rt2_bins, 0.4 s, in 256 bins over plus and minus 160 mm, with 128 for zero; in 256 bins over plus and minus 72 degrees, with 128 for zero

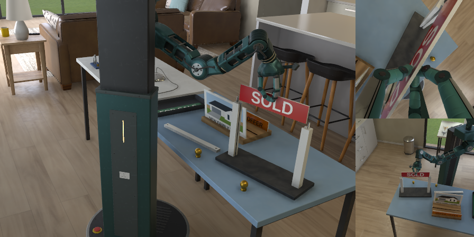R -70 -573 341, -10 -16 -98, -85 53 0, 0, tips 0 -13 153, 5 3 151, -6 3 150. Base. Camera -1541 -537 890, 89 20 -41, 24 -97 3

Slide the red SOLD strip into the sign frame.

0 128 127 118 128 128 128 187 128 128 128 128 128 128 128 128 128 128 128 128
